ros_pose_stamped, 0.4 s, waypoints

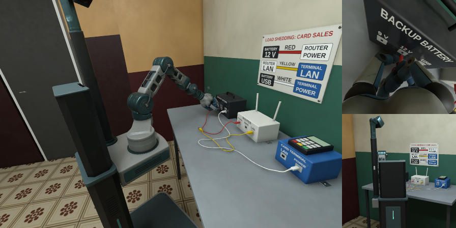R 724 50 51, 65 -36 -67, -61 -77 -17, 6, tips 0 -12 158, -22 0 96, 0 13 157, 16 0 128. Base. Camera -195 -624 497, 54 75 -39, 78 -61 -10
pose: {position: {x: 0.7239, y: 0.0501, z: 0.0507}, orientation: {x: 0.851, y: -0.331, z: 0.403, w: 0.055}}
gripper: {position: 0.0057}
thumb: {thumb_x: 0.0000, thumb_y: -0.0116, thumb_z: 0.1576}
index: {index_x: -0.0224, index_y: 0.0000, index_z: 0.0964}
middle: {middle_x: 0.0000, middle_y: 0.0131, middle_z: 0.1568}
ring: {ring_x: 0.0157, ring_y: 0.0000, ring_z: 0.1278}
base: {forward: 0.0000, left: 0.0000, turn_left: 0.000}

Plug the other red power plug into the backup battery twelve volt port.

pose: {position: {x: 0.7298, y: 0.0480, z: 0.0507}, orientation: {x: 0.851, y: -0.326, z: 0.407, w: 0.054}}
gripper: {position: 0.0000}
thumb: {thumb_x: 0.0000, thumb_y: 0.0066, thumb_z: 0.1464}
index: {index_x: -0.0234, index_y: 0.0000, index_z: 0.0975}
middle: {middle_x: 0.0000, middle_y: -0.0105, middle_z: 0.1425}
ring: {ring_x: 0.0184, ring_y: 0.0000, ring_z: 0.1251}
base: {forward: 0.0000, left: 0.0000, turn_left: 0.001}
